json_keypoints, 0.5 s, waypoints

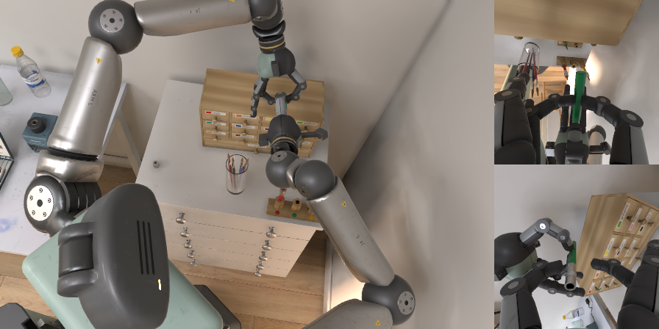R 593 114 335, 72 57 -39, -11 -47 -88, 39, tips 0 -28 129, 23 101 130, 0 28 131, -23 100 131. L 616 135 326, -10 -47 -88, 69 -67 28, 5, tips 0 14 129, 23 -78 145, 0 -9 131, -23 -78 145. Base. Camera 86 -195 1125, 37 30 -88, 70 -71 5
{"right": {"points": [506.5, 44.8, 382.2, 595.8, 127.5, 360.7, 589.6, 100.1, 309.4], "thumb": [0.0, -28.4, 128.7], "index": [23.0, 101.4, 130.3], "middle": [0.0, 27.9, 130.6], "ring": [-23.0, 100.1, 131.4]}, "left": {"points": [627.6, 191.0, 431.0, 624.2, 126.3, 329.2, 606.8, 143.1, 322.2], "thumb": [0.0, 14.4, 128.9], "index": [23.0, -77.6, 145.2], "middle": [0.0, -8.6, 130.8], "ring": [-23.0, -78.0, 145.1]}, "base": [0.0, 0.0, 0.000]}

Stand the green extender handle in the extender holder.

{"right": {"points": [511.5, 47.1, 386.8, 599.4, 127.2, 359.1, 594.8, 106.2, 320.0], "thumb": [0.0, -22.7, 128.9], "index": [23.0, 102.9, 128.9], "middle": [0.0, 18.5, 130.5], "ring": [-23.0, 103.3, 128.4]}, "left": {"points": [627.6, 191.0, 431.1, 622.4, 128.1, 328.6, 608.6, 141.4, 323.0], "thumb": [0.0, 1.7, 120.8], "index": [23.0, -77.5, 145.2], "middle": [0.0, 10.6, 116.7], "ring": [-23.0, -77.9, 145.2]}, "base": [0.1, 0.0, 0.000]}
